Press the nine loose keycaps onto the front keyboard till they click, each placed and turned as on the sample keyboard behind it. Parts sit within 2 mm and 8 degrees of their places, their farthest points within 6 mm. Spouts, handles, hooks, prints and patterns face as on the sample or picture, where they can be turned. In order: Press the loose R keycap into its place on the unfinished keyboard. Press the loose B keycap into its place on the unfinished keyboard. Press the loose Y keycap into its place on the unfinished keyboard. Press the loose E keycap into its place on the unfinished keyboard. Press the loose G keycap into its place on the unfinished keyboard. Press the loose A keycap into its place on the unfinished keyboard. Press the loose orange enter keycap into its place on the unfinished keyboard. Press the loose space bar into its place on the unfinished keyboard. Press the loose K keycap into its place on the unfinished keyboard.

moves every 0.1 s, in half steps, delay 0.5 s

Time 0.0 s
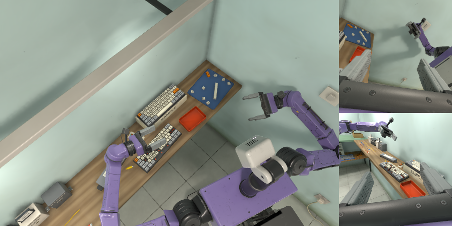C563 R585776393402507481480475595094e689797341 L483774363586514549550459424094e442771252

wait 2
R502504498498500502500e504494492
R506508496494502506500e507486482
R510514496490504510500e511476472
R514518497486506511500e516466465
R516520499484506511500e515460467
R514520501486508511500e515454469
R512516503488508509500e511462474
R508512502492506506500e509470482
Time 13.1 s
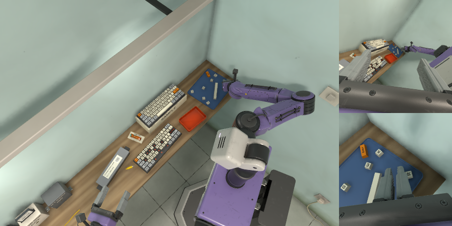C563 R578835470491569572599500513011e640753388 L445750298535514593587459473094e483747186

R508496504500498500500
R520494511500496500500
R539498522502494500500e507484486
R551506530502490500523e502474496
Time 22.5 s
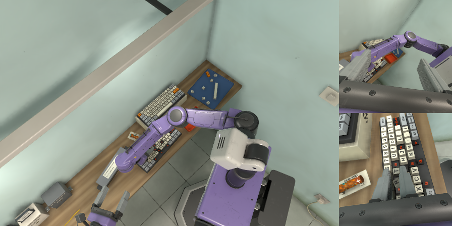C563 R467836367548568555576500435020e505765379 L445750298535514593587459473094e483747186

R498486502498478502500
R498494502496466504500
R498498502496460504505
R496498502494456504500
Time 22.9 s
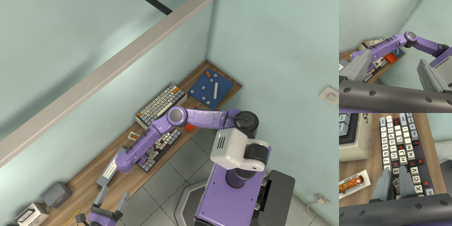C563 R467835367548568555576500435020e505765379 L445750298535514593587459473094e483747186

R496498502494454504500
R496500502492454502500
R496500500492452502500
R496500500492452502500
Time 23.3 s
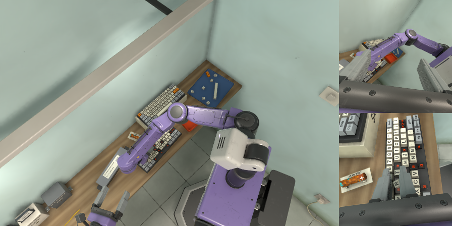C563 R467833367539570560584500446021e505762382 L445750298535514593587459473094e483747186

R496500500492454502500
R496500500492454502500
R496500500492454500500
R496500500494454500500
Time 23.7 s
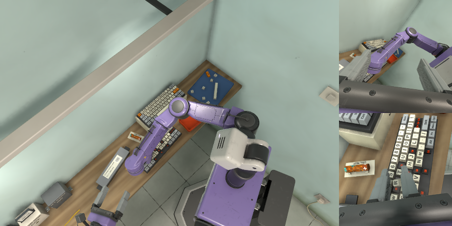C563 R466833368521573565595500470025e507760388 L445750298535514593587459473094e483747186

R496502500494454500500
R496502498492454498500
R496502498492452498500
R496500498492452498500
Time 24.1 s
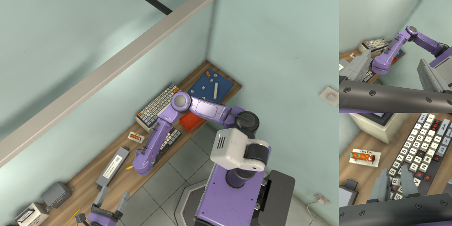C563 R465833368502576565600500497025e510759394 L445750298535514593587459473094e483747186

R496500498492454498500
R496500498492454498500
R494500498494454496500
R494500496494452496500
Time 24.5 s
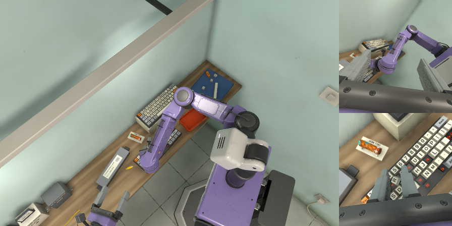C563 R464833367486579560597500524025e513758399 L445750298535514593587459473094e483747186

R496502496494454496500
R496502496494454496500
R496502496494454496500
R496500496494454494500
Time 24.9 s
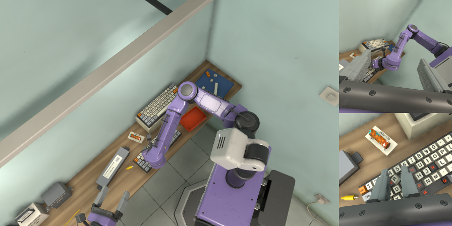C563 R464833367471582550587500549025e518757406 L445750298535514593587459473094e483747186

R498500496494454494500
R496500496496454494500
R498502496496458494500
R498500496496466496500
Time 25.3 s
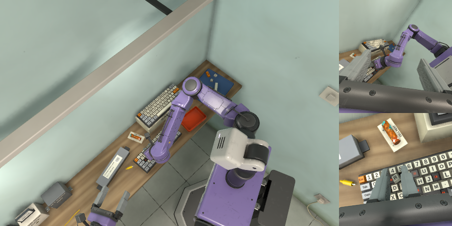C563 R463833366461584539571500571025e523757412 L445750298535514593587459473094e483747186

R500502498498476496500
R500504498
R500508500
hold
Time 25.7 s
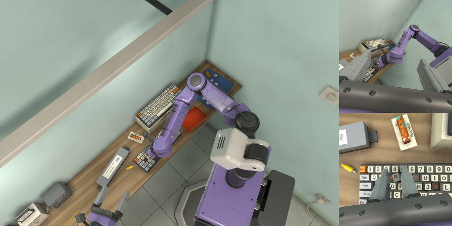C563 R462833365456586525549500587025e529756417 L445750298535514593587459473094e483747186

hold
hold
R500500500
hold
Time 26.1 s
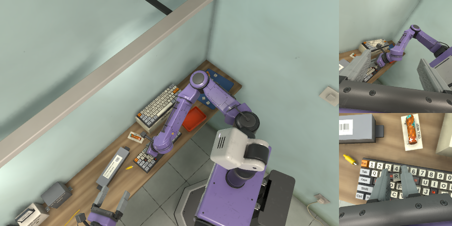C563 R462834365455587518537500593025e532756419 L445750298535514593587459473094e483747186

hold
R498506500
R498514500500500500497
R498516500
R500514500
R500508500
hold
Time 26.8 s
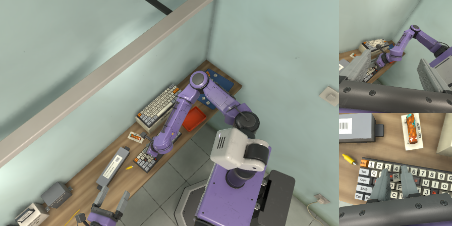C563 R462835365455587518537500593025e532756419 L445750298535514593587459473094e483747186

hold
R500502500498500500490
hold
hold
